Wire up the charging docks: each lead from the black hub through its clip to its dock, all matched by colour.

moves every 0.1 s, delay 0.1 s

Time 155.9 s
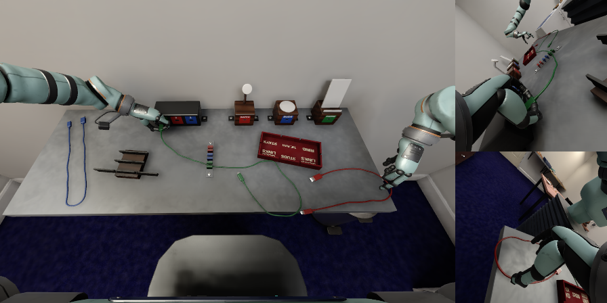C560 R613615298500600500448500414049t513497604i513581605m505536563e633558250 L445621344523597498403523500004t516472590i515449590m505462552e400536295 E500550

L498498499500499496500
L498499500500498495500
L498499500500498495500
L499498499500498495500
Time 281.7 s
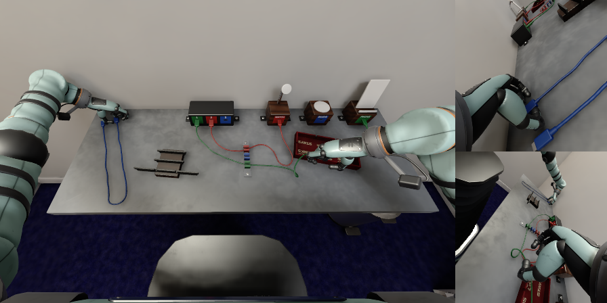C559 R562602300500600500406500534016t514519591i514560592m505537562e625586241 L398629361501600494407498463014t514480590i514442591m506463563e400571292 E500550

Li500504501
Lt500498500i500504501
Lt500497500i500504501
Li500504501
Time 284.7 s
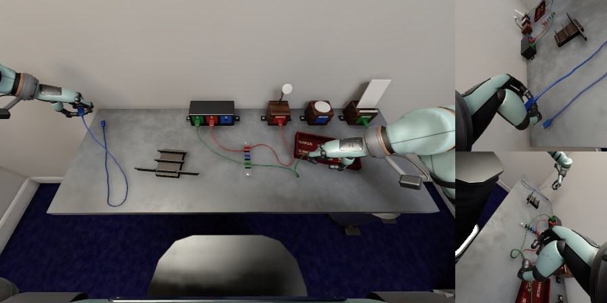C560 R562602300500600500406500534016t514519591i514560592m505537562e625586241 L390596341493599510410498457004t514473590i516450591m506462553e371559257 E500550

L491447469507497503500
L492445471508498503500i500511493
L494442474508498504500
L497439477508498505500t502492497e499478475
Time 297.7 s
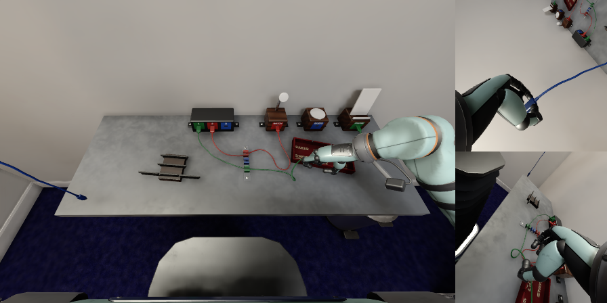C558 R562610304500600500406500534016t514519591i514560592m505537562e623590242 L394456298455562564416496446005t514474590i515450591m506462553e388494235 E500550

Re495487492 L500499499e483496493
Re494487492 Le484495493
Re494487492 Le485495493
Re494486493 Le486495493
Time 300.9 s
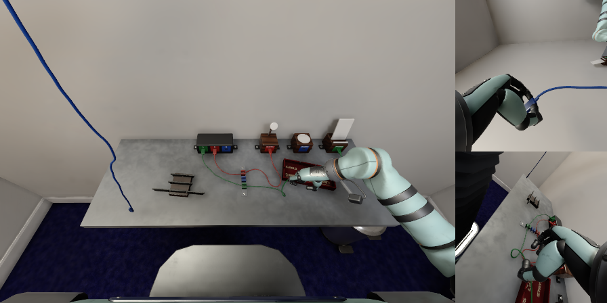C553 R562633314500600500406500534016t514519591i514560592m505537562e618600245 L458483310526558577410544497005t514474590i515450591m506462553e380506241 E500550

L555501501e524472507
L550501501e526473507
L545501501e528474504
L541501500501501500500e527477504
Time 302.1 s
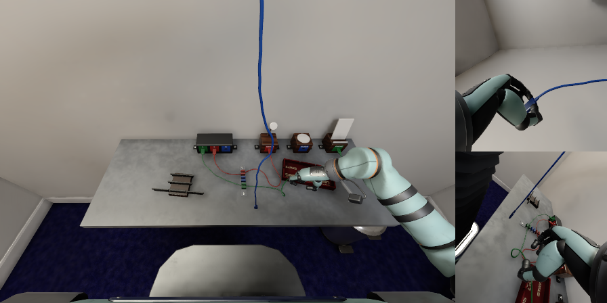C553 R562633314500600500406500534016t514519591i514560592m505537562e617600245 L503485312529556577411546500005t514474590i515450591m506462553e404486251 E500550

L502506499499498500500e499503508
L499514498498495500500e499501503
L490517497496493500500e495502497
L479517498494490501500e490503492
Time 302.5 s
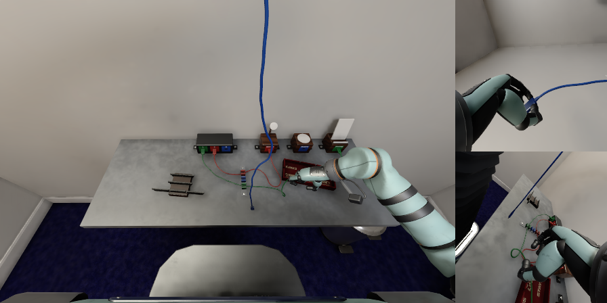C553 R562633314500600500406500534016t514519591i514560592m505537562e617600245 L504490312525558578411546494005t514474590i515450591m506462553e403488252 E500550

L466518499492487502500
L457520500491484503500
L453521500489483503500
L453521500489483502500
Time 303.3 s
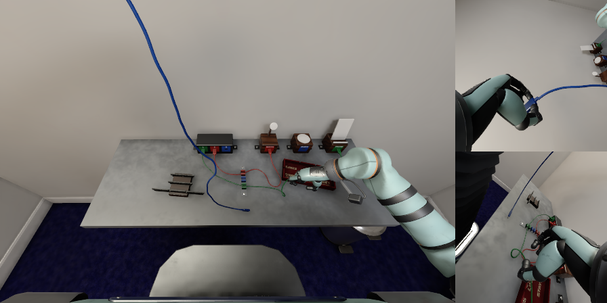C553 R562634314500600500406500534016t514519591i514560592m505537562e617600245 L467510313490579561424533444005t514474590i515450591m506462553e387498243 E500550

L453523499489485500500
L453523499490486500500
L453524499490487499500
L454524498490488499500
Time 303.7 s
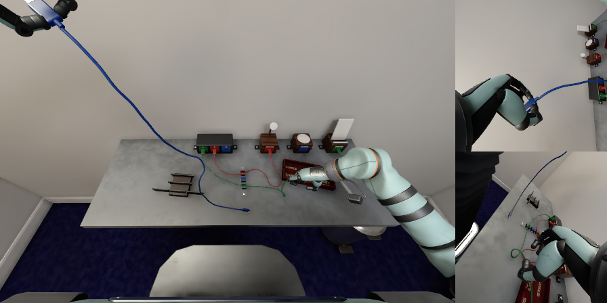C553 R562634314500600500406500534016t514519591i514560592m505537562e617600245 L446520313479587544439524425005t514474590i515450591m506462553e377510242 E500550

L454525498491489499500
L455525498492490498500
L455525498492490497500
L455526497492491497500
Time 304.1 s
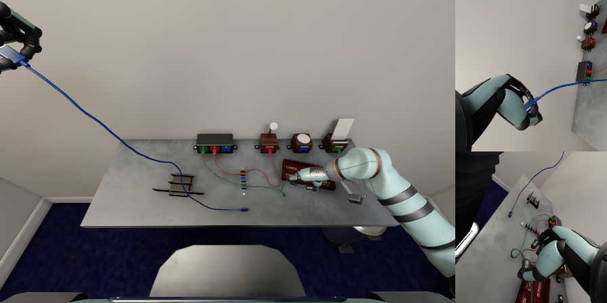C553 R562633314500600500406500534016t514519591i514560592m505537562e617600245 L426532312477593530453516413005t514474590i515450591m506462553e369527240 E500550

L455526497493492498500
L455526497493492498500e493535488
L455526497493491497500
L456525497493491497500
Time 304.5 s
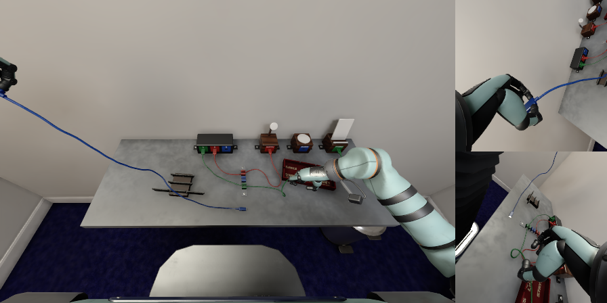C553 R562633314500600500406500534016t514519591i514560592m505537562e618600245 L407545311479596517465508407005t514474590i515450591m506462553e366544235 E500550

L457525498494492497500
L460523498494493497500
L468518498495495497500
L477512498497496498500
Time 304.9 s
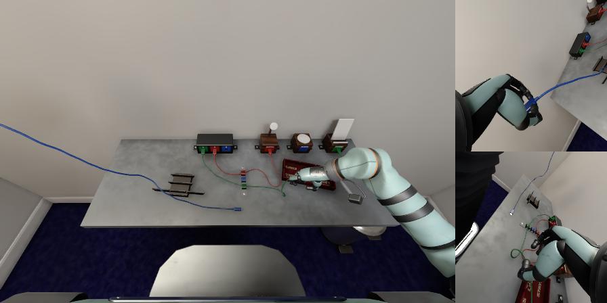C553 R562633314500600500406500534016t514519591i514560592m505537562e618600245 L389556310483598505476501403005t514474590i515450591m506462553e365554230 E500550

L488506498
L497501499
hold
hold
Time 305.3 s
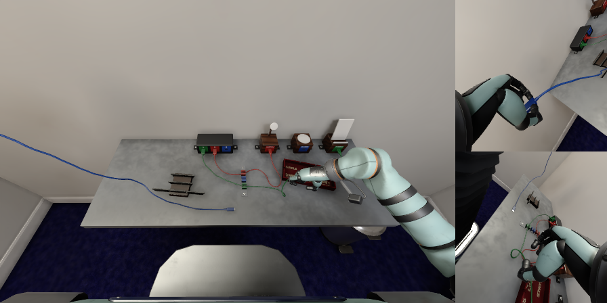C553 R562633314500600500406500534016t514519591i514560592m505537562e618600245 L384559310484599503478500402005t514474590i515450591m506462553e366556229 E500550

hold
hold
hold
hold
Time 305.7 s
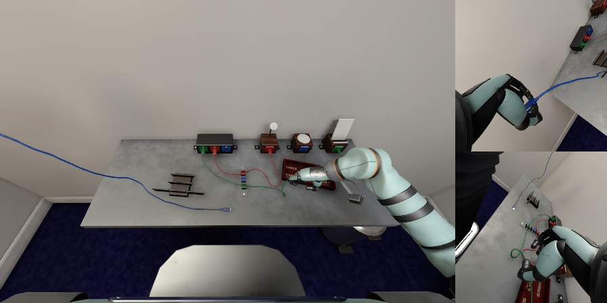C553 R562634314500600500406500534016t514519591i514560592m505537562e618600245 L384559310484599503478500402005t514474590i515450591m506462553e366556229 E500550

hold
hold
hold
hold
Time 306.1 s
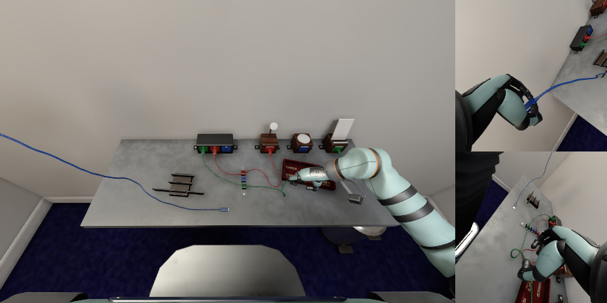C553 R562634314500600500406500534016t514519591i514560592m505537562e618600245 L384558310484599503478500402005t514474590i515450591m506462553e366556229 E500550

hold
hold
hold
hold
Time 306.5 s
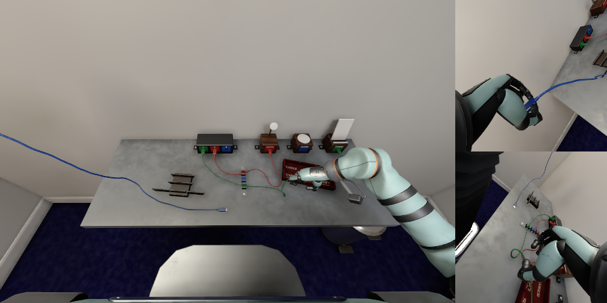C553 R562634314500600500406500534016t514519591i514560592m505537562e618600245 L384558310484599503478500402005t514474590i515450591m506462553e366556229 E500550

hold
hold
R496498500501499502500
R489497502503497505500e498502503
R480495505505496509500e498502505
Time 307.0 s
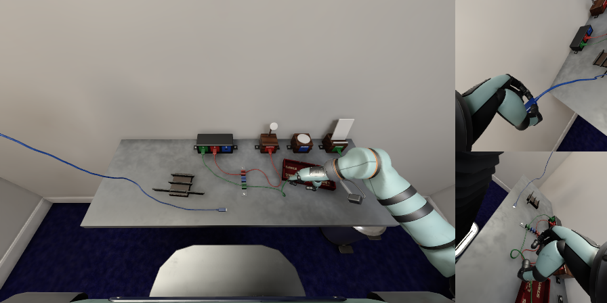C553 R561633315498600501406497533016t514519591i514560592m505537562e617600245 L384558310484599503478500402005t514474590i515450591m506462553e366556229 E500550

R472493507507495513500e496503506
R464490508508495516500e493505507
R458486509510495520500e492506509 Lt500492498i502510493
R453481510511496524500e491507510
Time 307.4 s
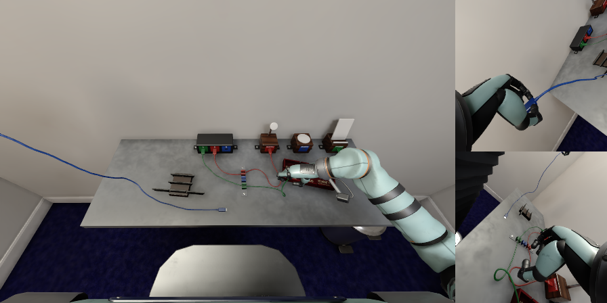C553 R546630319477597511406475525016t514519591i514560592m505537562e615602249 L384558310484599503478500402005t514474590i515450591m506462553e366556229 E500550

R451476512511500526500e489508511
R451472515510503528500e487508513
R453470519509507530500e485508514
R458471522506513529500e484509515 Lt500490496
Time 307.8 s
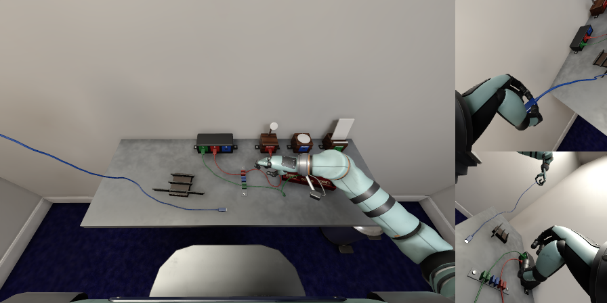C553 R524619326443578526424438518016t514519591i514560592m505537562e609605255 L384558310484599503478500402006t514475591i515451591m506462553e366555229 E500550

R465476525502518526500e483508515
R471485528497521522500e481508516
R477495528491524518500
R482505523485527515500e479510511
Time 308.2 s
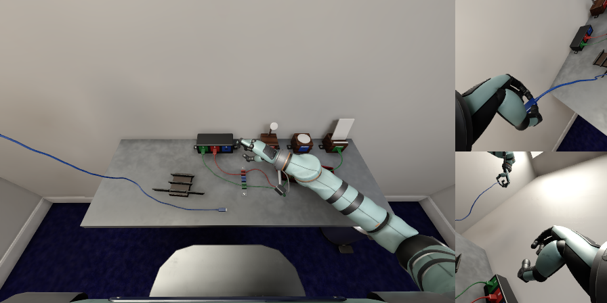C553 R509610338429555544458417535016t514519591i514560592m505537562e602608263 L384558310484599503478500402006t514475591i515451591m506462553e366556229 E500550

R487513515481528512500e478512506
R490525507476526507500e477512503
R490532498474524503500e477510503
R490538488473521498500e477509504
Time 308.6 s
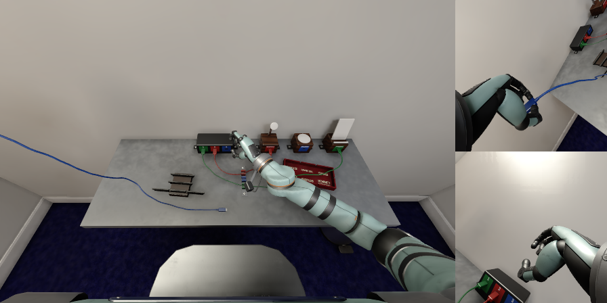C553 R503619345440560552491429570016t514519591i514560592m505537562e592612265 L384558310484599503478500402006t514475591i515451591m506462553e366555229 E500550

R490542479472518493500e478508504
R491541470473513489500e478507504
R492537463475509486500e479506503
R494532460477506484500e480506503
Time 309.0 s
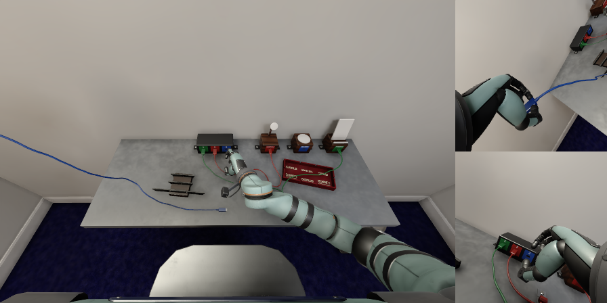C553 R499638334459584536505463593016t514519591i514560592m505537562e583616266 L384558310484599503478500402006t514475591i515451591m506462553e366555229 E500550

R496525460480503483500e481505502
R497518461483501484500e482504500
R498510465486500487500e484504499
R499505470489500490500e486504498
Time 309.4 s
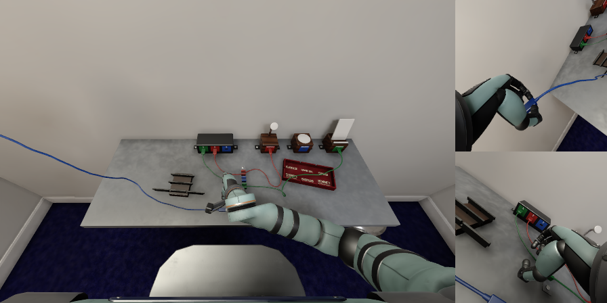C553 R497649316481598511503489599016t514519591i514560592m505537562e576618266 L384558310484599503478500402006t514475591i515451591m506462553e366555229 E500550

R500501476491500492500e488504497
R500499482494500493500e490503498
R500499487496499495500e492502499
R501499493e496501499
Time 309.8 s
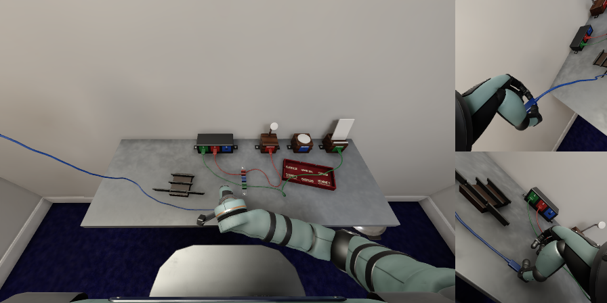C553 R497650306492600500502501600016t514519591i514560592m505537562e572619265 L384558310484599503478500402006t514475591i515451591m506462553e366555229 E500550

R501499497499500499500e498500499
hold
hold
hold
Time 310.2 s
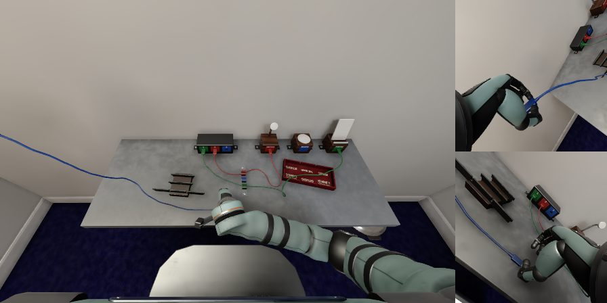C553 R497651305494600498502502600016t514519591i514560592m505537562e572619265 L384559310484599503478500402006t514475591i515451591m506462553e366555229 E500550

R499503500500499500500
R497509500500497500500
R497510500500497500500
R497509500500497501500
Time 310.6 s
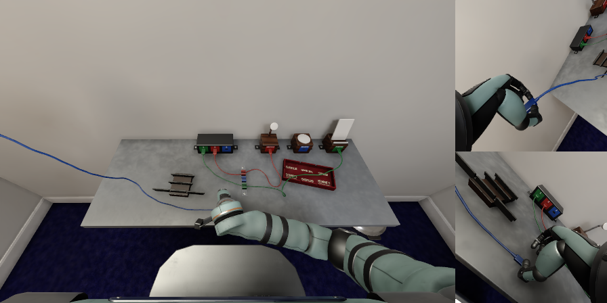C553 R496654305494600498499502600016t514519591i514560592m505537562e572618267 L384559310484599503478500402006t514475591i515451591m506462553e366555229 E500550

R499509500
R500508499
R501508499
R501507499
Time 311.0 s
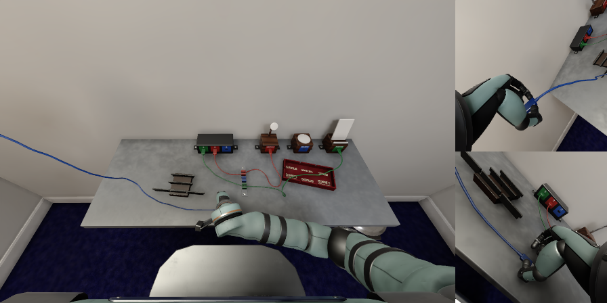C553 R495658306494600498497502600016t514519591i514560592m505537562e573618267 L384558310484599503478500402006t514475591i515451591m506462553e366555229 E500550

R501508499e500499504
R501509499
R501505499500500500500 Lt502490496i502509495
hold
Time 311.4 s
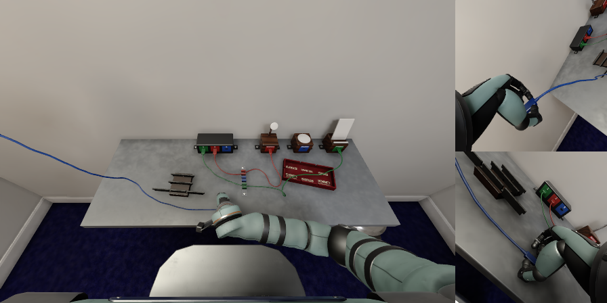C553 R495661306494600498497502600016t514519590i514559591m505537562e573617268 L384558310484599503478500402006t514475591i516451591m506462553e366555229 E500550

hold
hold
Rt500503500i500498501
Rt500505500i500496501
hold
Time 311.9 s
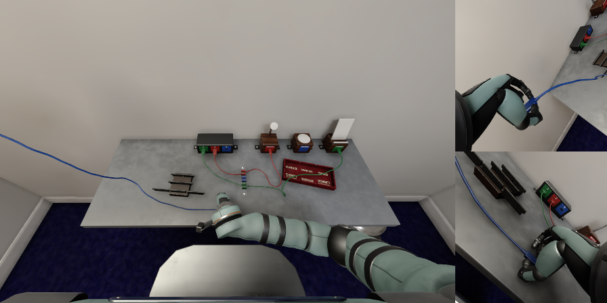C553 R495661306494600498497502600015t514521590i514559591m505537562e573617268 L384558310484599503478500402005t515474590i517450591m506462553e366555229 E500550

Ri500496501
Ri500496501
Ri500496501
Rt500502500i500496501
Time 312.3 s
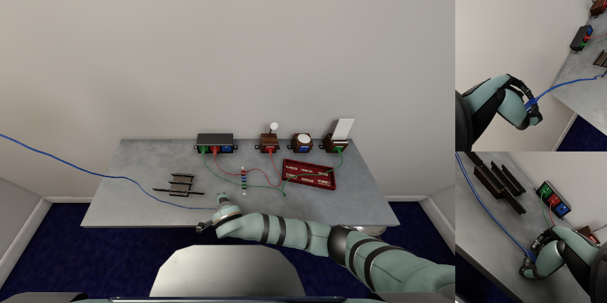C553 R495661306494600498497502600009t514524590i515554591m505537562e573617268 L384558310484599503478500402005t515474590i517450591m506462553e366555230 E500550

Rt501503500i501496501
hold
Rt500503500i500496501
Ri500496501
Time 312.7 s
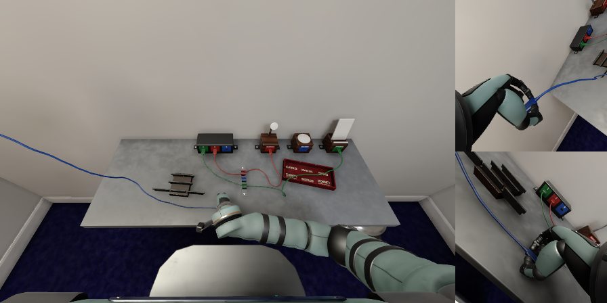C553 R495661306494600498497502600005t515527590i516551591m505537562e573617268 L384558310484599503478500402005t515474590i517450591m506462553e366555229 E500550

Rt500498500i499501500
Rt501508496i501492496m500500499
Rt502517490i503484490m500500497
R501500499t504522486i505480486
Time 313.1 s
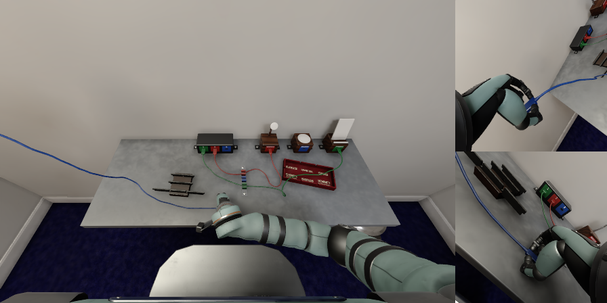C553 R495661306494600498497502600002t514528589i515549590m505537561e573617268 L384558310484599503478500402005t515474590i517450591m506462553e366555229 E500550

R501496499t503520488m500500497
R500492498t503520489i504479486m500500497
R500486499i505479484
R501484499m500500497
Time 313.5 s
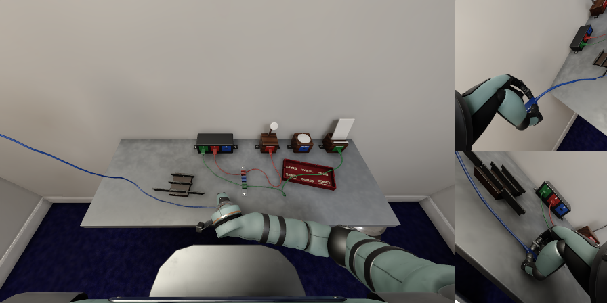C553 R495659305494600498497502600000t515531588i515549591m505537557e573618268 L384558310484599503478500402005t515474590i517450591m506462553e366555229 E500550

R501489499
hold
Rm500500498
hold
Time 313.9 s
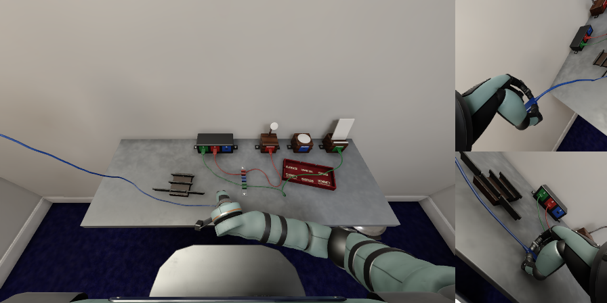C553 R495656305494600498497502600000t515531588i515549591m505537553e572618267 L384558310484599503478500402005t515474590i517450591m506462553e366555229 E500550

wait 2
L501497499
R501498499i505478482m500501499
Re499507502 Le500502502
Re498514502 L502498498e500505504
R501498500e497518500 Le500507505
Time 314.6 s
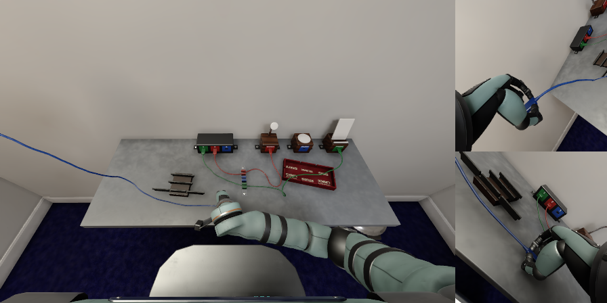C553 R495654305494600498497502600000t515531588i516549591m505538553e572619267 L384556310484599503478500402005t515474590i517450591m506462553e366554230 E500550

Re495519499 Le500506506
Re494522498 L501497499e500507507
Re492525498 Le500508507
Rt502518490e490526497 Le500508508
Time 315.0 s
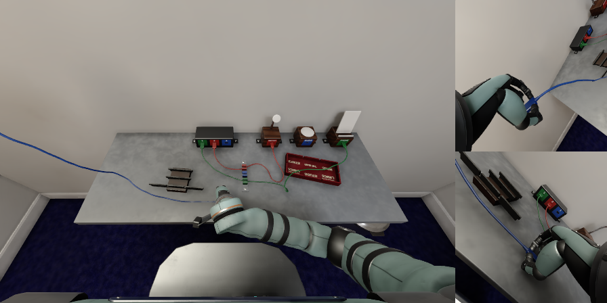C555 R495646302494600497497502600000t515531588i516549591m505538552e570620263 L384548306484599503478500402005t515474590i517450591m506462553e366549229 E500550

Re489527496 Le500509509
Re487527496 Le501509509
Re486527495 Le501509510
Re484526495 Le501509510
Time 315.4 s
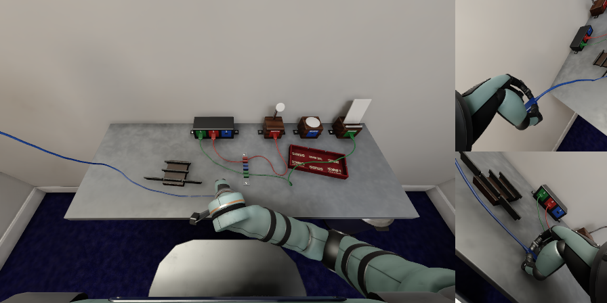C557 R495635297494600497497502600000t515531588i516549591m505538552e565622257 L384538302484599503478500402005t515474590i517450591m506462553e366543228 E500550

Re485523495 Le501508509
R501499499e486519495 L501499499e501507508
Ri505478481e488515496 Le501506507
R500500499e491512497 Le501505505
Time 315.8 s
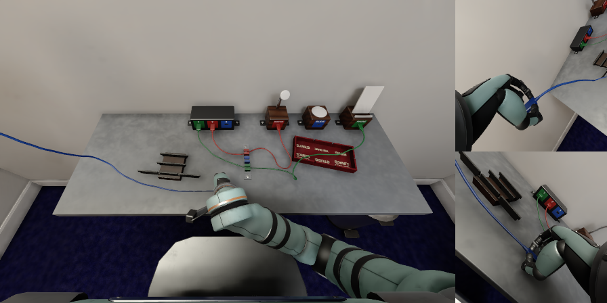C559 R495627293494600497497502600000t515531588i516549591m505538552e559622250 L384529298484599503478500402005t515474590i517450591m506462553e366538227 E500550

Re494507499
hold
hold
hold
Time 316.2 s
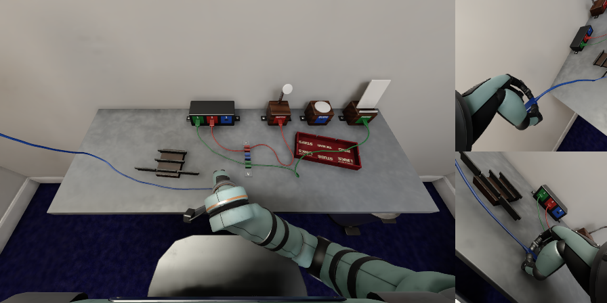C559 R495624291494600498497502600000t515531588i516549591m505538552e557621248 L384527296484599503478500402005t515474590i517450591m506462553e367536227 E500550

hold
hold
R501499499 Lt502490496
hold
R501493499e500494500 L502493497e500493497
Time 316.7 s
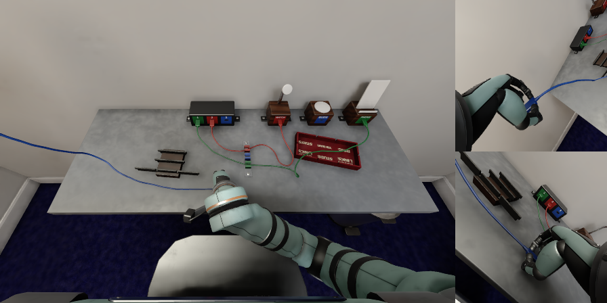C559 R495624291494600498497502600000t515531588i516549591m505538552e557622248 L384527296484599503478500402005t515474590i517450591m506462553e367536227 E500550

R501484499501500500500e501484501 L502484496e500483494
R501479498t502518491i505478480e504476501 L501478497e500476493
R501481498e505476501 L501480498e500477494
R501487499e504482501 L501487500e500483496
